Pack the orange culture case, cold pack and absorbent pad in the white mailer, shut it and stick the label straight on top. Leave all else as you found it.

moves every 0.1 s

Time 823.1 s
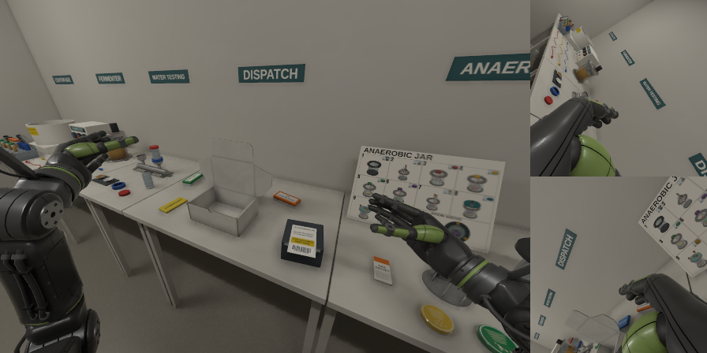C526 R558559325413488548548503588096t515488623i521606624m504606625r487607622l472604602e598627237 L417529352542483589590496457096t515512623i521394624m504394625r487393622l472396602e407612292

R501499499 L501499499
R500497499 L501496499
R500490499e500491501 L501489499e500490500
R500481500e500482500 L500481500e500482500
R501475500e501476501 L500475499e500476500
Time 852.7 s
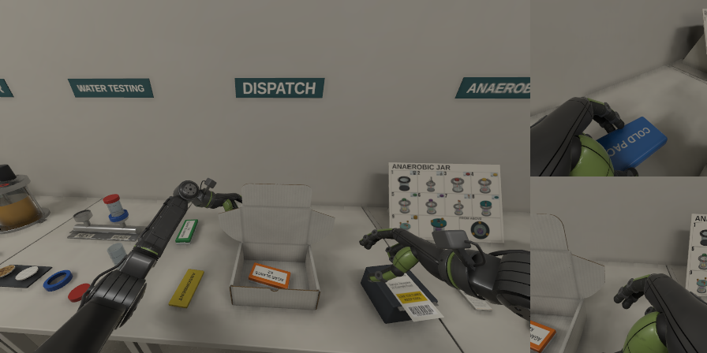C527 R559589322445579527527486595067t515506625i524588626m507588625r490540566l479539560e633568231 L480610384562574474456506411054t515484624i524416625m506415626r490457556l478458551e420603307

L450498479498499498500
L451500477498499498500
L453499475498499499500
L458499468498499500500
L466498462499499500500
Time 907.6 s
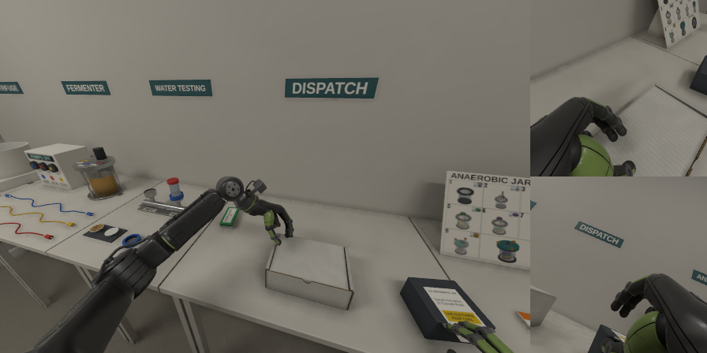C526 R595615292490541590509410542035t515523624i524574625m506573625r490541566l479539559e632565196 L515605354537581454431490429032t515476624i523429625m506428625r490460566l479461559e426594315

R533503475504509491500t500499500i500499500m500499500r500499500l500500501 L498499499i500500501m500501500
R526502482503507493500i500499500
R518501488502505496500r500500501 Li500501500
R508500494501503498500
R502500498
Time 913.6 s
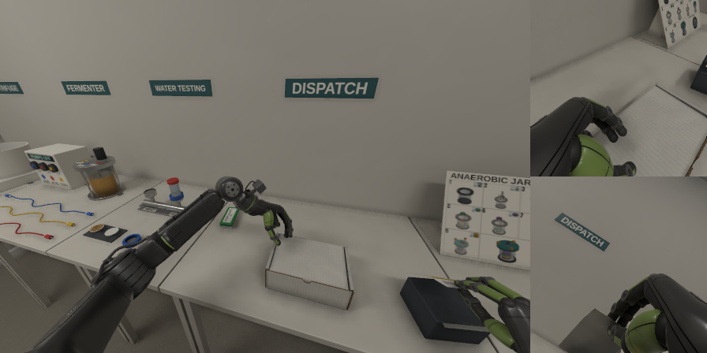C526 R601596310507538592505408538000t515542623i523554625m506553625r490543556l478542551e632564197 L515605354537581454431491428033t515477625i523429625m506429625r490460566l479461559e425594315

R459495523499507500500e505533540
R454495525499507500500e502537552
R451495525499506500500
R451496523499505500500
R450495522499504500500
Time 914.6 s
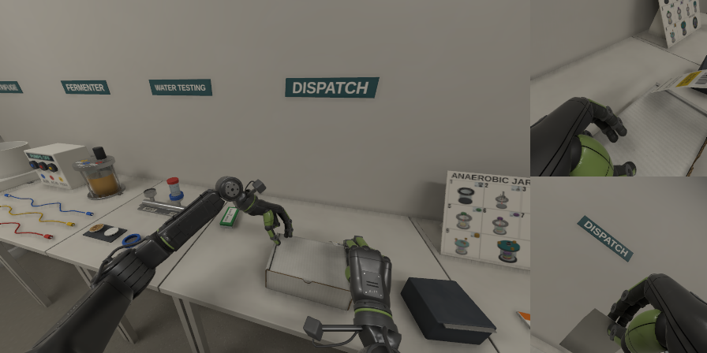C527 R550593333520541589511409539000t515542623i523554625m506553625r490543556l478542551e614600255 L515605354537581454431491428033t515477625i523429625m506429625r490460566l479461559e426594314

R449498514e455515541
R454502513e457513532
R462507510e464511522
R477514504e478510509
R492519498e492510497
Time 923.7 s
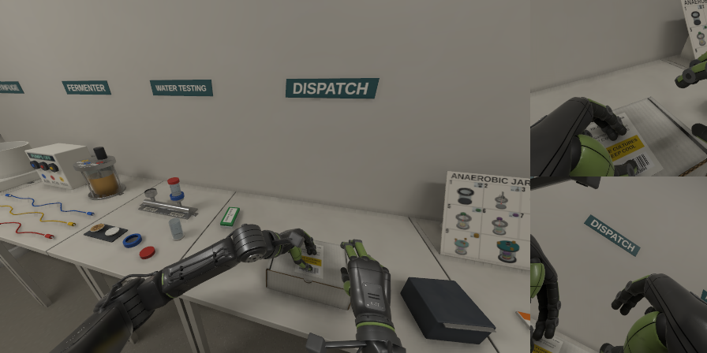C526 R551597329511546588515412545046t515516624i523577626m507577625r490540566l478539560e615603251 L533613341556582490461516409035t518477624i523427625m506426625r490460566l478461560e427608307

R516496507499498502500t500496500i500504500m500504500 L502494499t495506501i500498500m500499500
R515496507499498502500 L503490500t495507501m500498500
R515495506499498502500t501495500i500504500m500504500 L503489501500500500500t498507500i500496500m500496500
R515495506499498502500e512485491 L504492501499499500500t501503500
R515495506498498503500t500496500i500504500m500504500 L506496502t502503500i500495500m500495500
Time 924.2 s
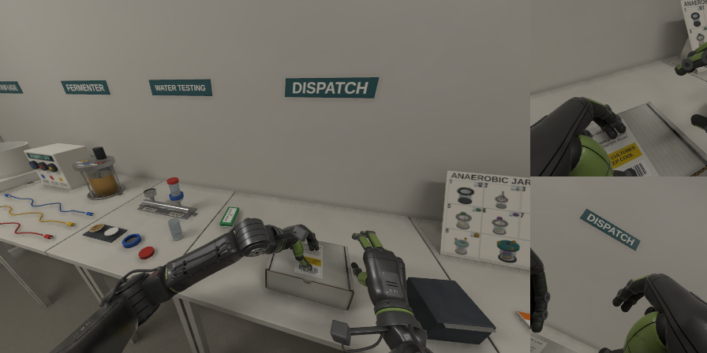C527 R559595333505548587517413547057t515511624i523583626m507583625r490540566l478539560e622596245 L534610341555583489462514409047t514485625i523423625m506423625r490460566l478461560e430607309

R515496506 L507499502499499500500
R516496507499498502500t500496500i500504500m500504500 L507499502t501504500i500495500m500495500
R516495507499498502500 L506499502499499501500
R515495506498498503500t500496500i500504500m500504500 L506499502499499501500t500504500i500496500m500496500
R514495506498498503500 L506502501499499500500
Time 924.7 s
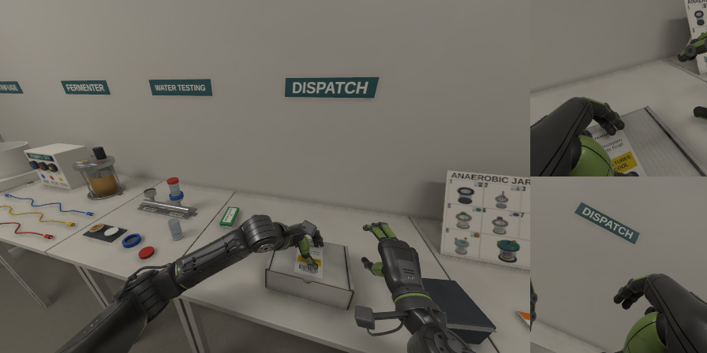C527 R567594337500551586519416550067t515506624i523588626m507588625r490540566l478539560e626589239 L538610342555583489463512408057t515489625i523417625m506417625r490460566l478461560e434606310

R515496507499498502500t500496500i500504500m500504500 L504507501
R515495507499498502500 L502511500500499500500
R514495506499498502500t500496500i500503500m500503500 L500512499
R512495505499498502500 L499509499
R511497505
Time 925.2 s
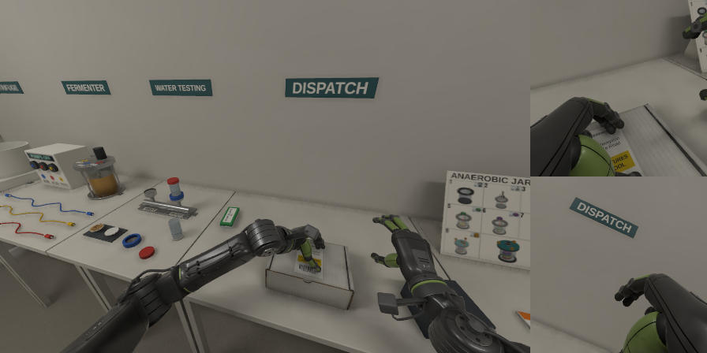C526 R575592341494553584520418553077t515501625i524593626m507593625r490540566l478539560e630585235 L540613343555583489464511407060t519490625i523416625m507415625r490460566l478461560e436608310

R507498503 L500505500t495501500
L499502500
L496494500t494502499e496494503
L490488502t493502499
R498499499500500500500 L479488505t496501500
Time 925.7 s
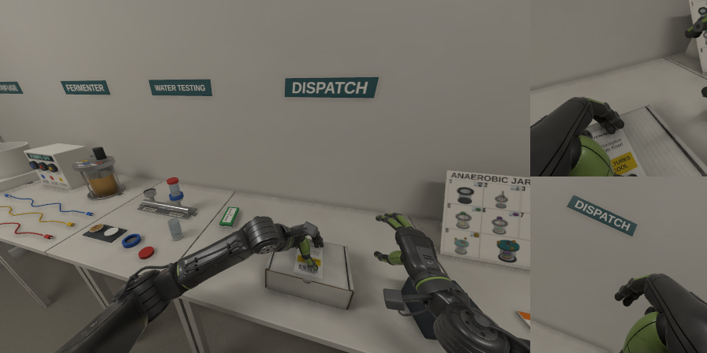C527 R576592341494553584521418553078t515500624i524593626m507593625r490540566l478539560e629584233 L538611343555583489464511407061t513492624i523416625m507415625r490460566l478461560e434606310

L471495507t501500500
L476505505
L486511503t502499500
L495511501
L498509500
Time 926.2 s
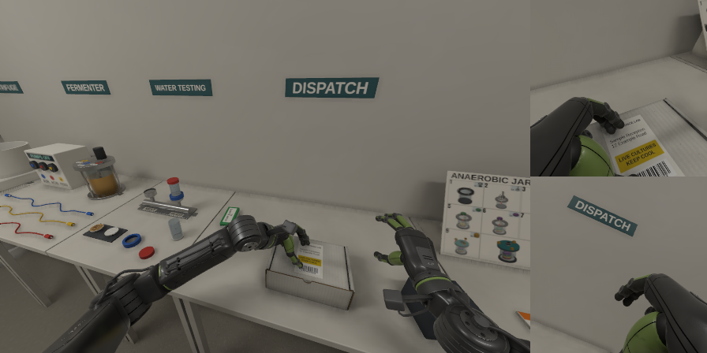C526 R576592341494553584521418553078t515500624i524593626m507593625r490540566l478539560e630584234 L529613346555583489464512407062t516492624i523416625m506415625r490460566l478461560e425606308

L500509499
hold
L502508499t496500501
Lt495500501
hold
Lt494500500
hold
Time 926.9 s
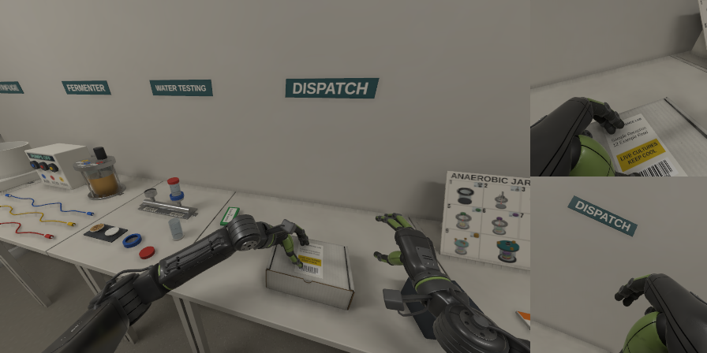C526 R577592341494553584521418553078t515500624i524593626m507593625r490540566l478539560e630584234 L528613347555583488464511407061t518491625i523416625m507415625r490460566l478461560e425606308

Lt493500499
Lt492499499
R499499500
Lt492499500
Lt492499500
Lt491499500
hold
L501504499
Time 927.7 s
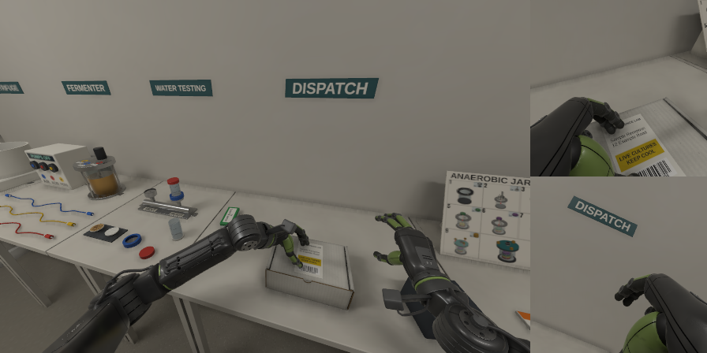C526 R576591341494553584521418553078t515500624i524593626m507593625r490540566l478539560e630584234 L529613347555583488464511407061t516491624i523416625m507415625r490460566l478461560e425606308

R500500500 L501495499t491499500
L493486500t491501500i500498500m500499500
L478478502502498499500t495502500
L463476502503496499500t504504500i500496500m500496500
R498498498500500500500 L453477502502495499500t507503500m500497500
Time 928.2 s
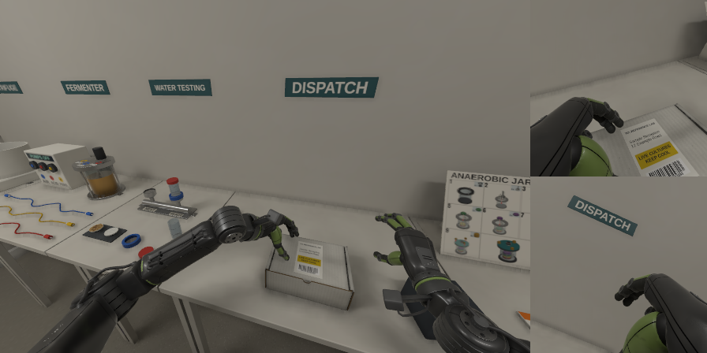C527 R576592341494553584521418554078t515500624i524593626m507593625r490540566l478539560e630584233 L518605347555583492468513406066t510494624i524412625m507413625r490460566l478461560e418602307

L450478504502495499500t506504500i500496500m500496500
L449478505502496499500
L451479504502496499500t501504500i500497500m500496500e459477481
L454480503502496500500
L460483503502496500500t500503500i500498500m500497500
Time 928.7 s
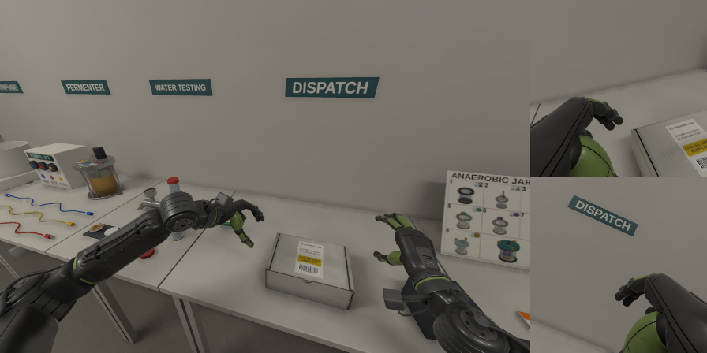C527 R576591341494554584521418554078t515500624i524593626m507593625r490540566l478539560e630584234 L492594350557582500476517404075t515498624i524408626m507408625r490460566l478461560e397592297

L471487502501497500500
L483492501i500499500
hold
L499499500
hold
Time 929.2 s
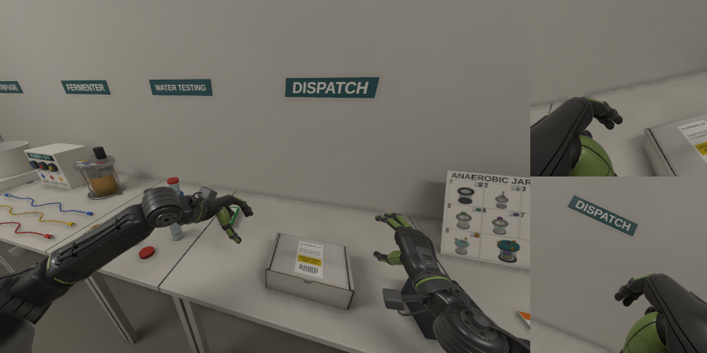C527 R576592341494554584521418554078t515500624i524593626m507593625r490540566l478539560e630584234 L486591351557582502478517404078t515500624i524407626m507406625r490460566l478461560e391588293

hold
hold
hold
L501499498
hold
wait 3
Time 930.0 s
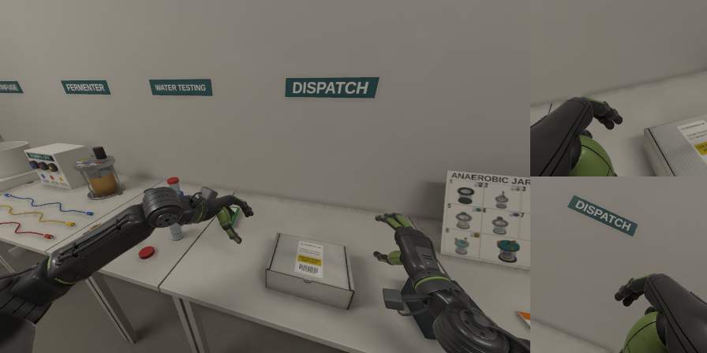C526 R576591341494554584521418554078t515500624i524593626m507593625r490540566l478539560e630584234 L486591351557582502478517404078t515500624i524407626m507406625r490460566l478461560e391588293

hold
hold
hold
hold
hold
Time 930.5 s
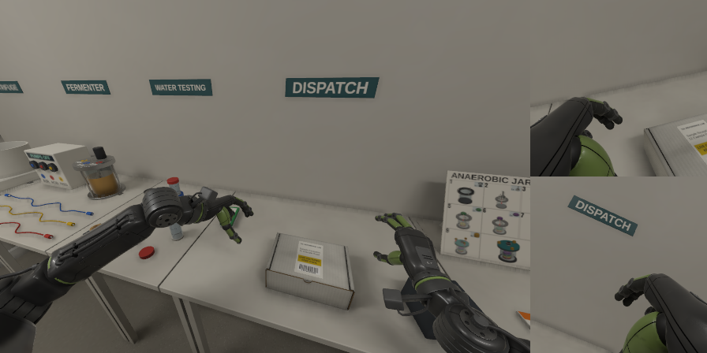C526 R576592341494554584521418554078t515500624i524593626m507593625r490540566l478539560e630584234 L486591351557582502478517404078t515500624i524407626m507406625r490460566l478461560e391588293

done
